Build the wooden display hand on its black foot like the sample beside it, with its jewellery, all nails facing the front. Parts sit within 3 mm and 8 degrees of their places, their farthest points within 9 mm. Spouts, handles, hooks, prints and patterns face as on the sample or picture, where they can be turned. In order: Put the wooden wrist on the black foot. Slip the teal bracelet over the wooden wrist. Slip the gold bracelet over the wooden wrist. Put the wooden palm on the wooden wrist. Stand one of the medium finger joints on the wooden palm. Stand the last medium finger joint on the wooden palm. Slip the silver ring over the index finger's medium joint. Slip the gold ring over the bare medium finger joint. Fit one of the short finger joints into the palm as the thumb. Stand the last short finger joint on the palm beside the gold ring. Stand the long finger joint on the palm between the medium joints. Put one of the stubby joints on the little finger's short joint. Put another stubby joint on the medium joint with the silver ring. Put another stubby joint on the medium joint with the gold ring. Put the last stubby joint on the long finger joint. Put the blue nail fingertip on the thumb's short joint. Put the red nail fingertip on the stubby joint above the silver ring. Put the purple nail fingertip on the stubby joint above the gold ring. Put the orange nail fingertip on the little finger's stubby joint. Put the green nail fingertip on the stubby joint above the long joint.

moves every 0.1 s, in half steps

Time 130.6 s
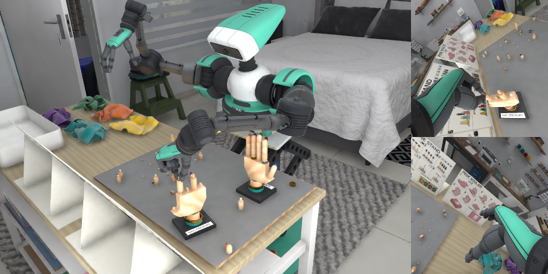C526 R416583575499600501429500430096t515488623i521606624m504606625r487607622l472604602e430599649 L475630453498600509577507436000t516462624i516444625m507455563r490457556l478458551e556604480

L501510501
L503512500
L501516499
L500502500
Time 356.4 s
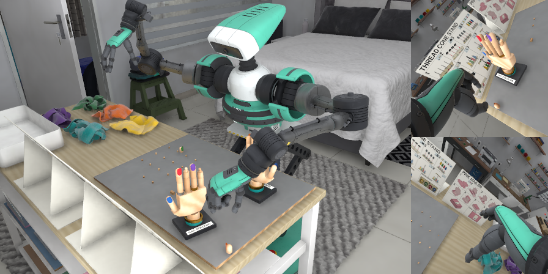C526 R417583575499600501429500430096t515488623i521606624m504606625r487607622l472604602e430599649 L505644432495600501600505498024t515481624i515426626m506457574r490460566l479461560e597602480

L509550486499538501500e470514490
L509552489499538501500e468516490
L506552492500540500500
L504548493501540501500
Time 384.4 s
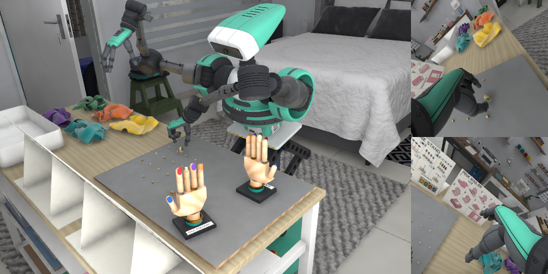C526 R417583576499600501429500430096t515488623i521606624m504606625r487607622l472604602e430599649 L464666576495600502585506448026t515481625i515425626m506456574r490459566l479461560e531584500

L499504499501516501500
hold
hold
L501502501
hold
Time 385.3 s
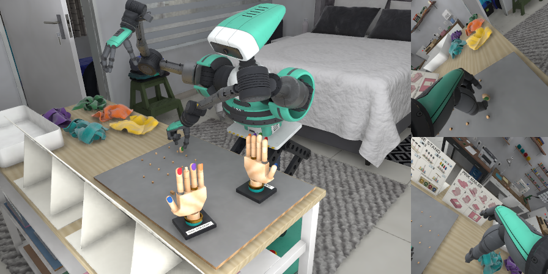C526 R417583576499600501429500430096t515488623i521606624m504606625r487607622l472604602e430599649 L463669576495600503578506437018t515476625i516430626m506456574r490459566l479461560e531585499

L501528501t500495500i500507500e494524491
L501522501t500495500i500507500e497526489
L501514499t500495500i500507500e503520489
L501510499t500495500i500507500e503512492
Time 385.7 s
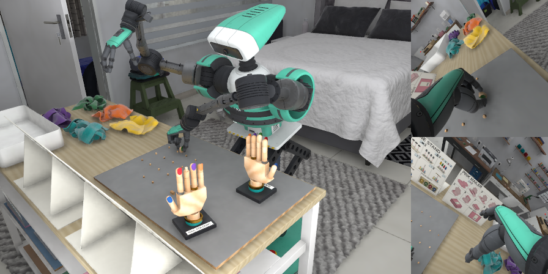C526 R417583576499600501429500430096t515488623i521606624m504606625r487607622l472604602e430599649 L463672576495600503577506436008t515470625i516439626m506456574r490459566l479461560e530590497

Lt500495500i501507500e503500497
Lt500499499
Lt500494498i501507497
Lt501489496i502511495m500500497r500500497l500500497
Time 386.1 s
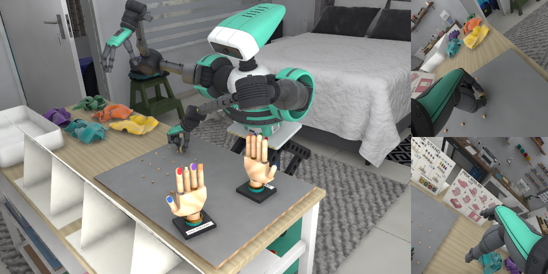C526 R417583576499600501429500430096t515488623i521606624m504606625r487607622l472604602e430599649 L463673576495600503577506436006t515470625i516442626m506456574r490459566l479461559e530591497

Lt502485496i502513495
Lm500500497r500500497l501500497
Lt501486496m500500497r500500497l501499498
Li502513495m500500497l501499498
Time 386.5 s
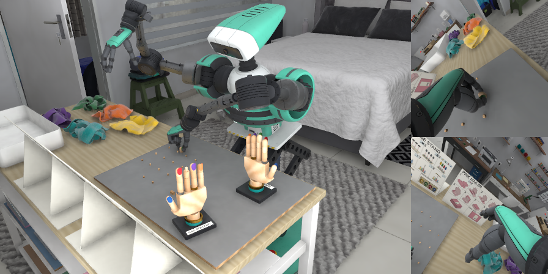C526 R417583576499600501429500430096t515488623i521606624m504606625r487607622l472604602e430599649 L463673576495600503577506436004t515468624i516442626m506456570r490459561l479460556e530591497

Lt501487496m500500497r500500497l500500498
L501498499m500500497l500500498
L503478489500502500500m500500497r500499497l500500498
L504458473
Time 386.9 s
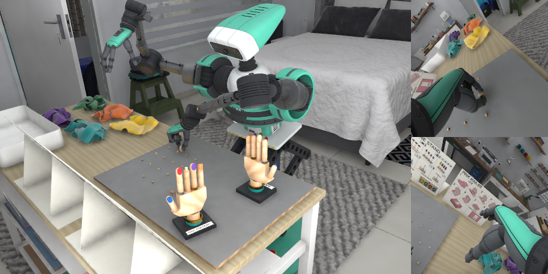C526 R417583576499600501429500430096t515488623i521606624m504606625r487607622l472604602e430599649 L464669574495600503576506436004t515468624i516442626m506456566r490459558l479460553e531589497

L508450442501504501500m500500497r500499498l500499498
L513452414501508501500
L515454398501510501500m500499498r499499498
L516456397500510500500
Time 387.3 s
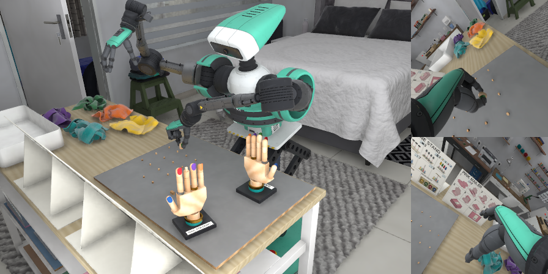C526 R417583575499600501429500430096t515488623i521606624m504606625r487607622l472604602e430599649 L466659557494600505573508432005t515468624i516442626m506455563r490458556l479459551e546589487

L516456397500510500500
L516454397500510500500
L515454395500510500500e564520479
L515456395500510500500
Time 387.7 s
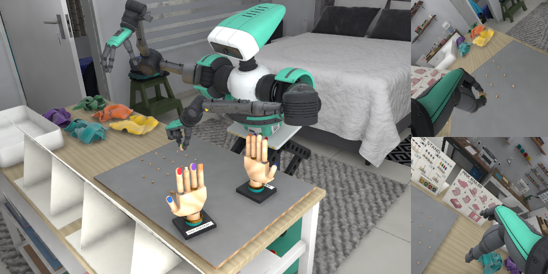C526 R417583576499600501429500430096t515488623i521606624m504606625r487607622l472604602e430599649 L470649536493600506568509427005t515468624i516442626m506455563r490458556l478459551e562597480

L515456395499510501500
L516456397499508501500
L515454398499508499500
L515454398499510499500e518498499
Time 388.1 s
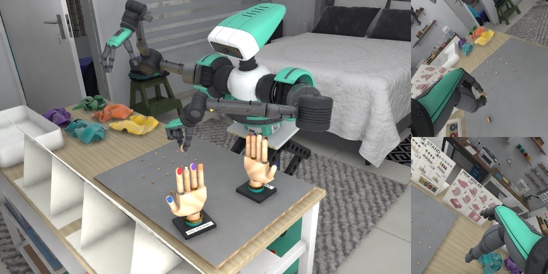C526 R417583575499600501429500430096t515488623i521606624m504606625r487607622l472604602e430599649 L473638514493600506563509423005t515468624i516442626m506455563r490458556l478459551e571600478

L515454398500510500500e511496500
L514454397500510500500e504494501
L514454397499510501500e494488503
L515456398499510501500
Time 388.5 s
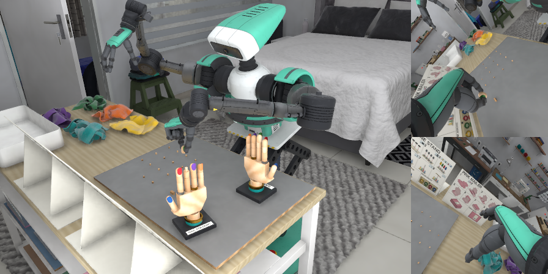C526 R417583576499600501429500430096t515488623i521606624m504606625r487607622l472604602e430599649 L476628493491599507557510418005t515468624i516442626m506455563r490458556l478459551e572600478

L515454398500508500500
L515454398499508499500t502487496r500499500l500499500
L515454398497510500500
L513458400497510500500e436476515
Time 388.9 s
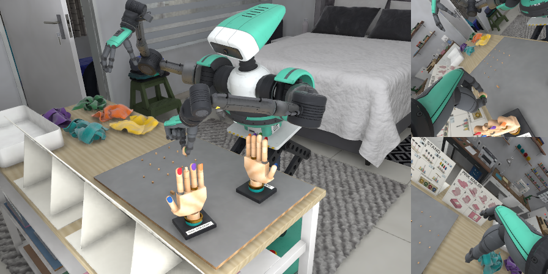C526 R417583575499600501429500430096t515488623i521606624m504606625r487607622l472604602e430599649 L479619474491599507552511415005t516468624i516442626m506455563r490457556l478458551e566598479

L512470404497508500500e428474521
L511486417499506499500e419478526
L505510448499504499500
L500528477497504500500
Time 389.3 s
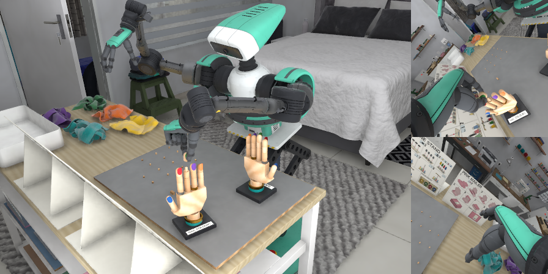C526 R417583575499600501429500430096t515488623i521606624m504606625r487607622l472604602e430599649 L481616457491599508547512412005t516468624i516442626m506455563r490457556l478458551e552595483

L500530494
L500518500499500499500
hold
hold
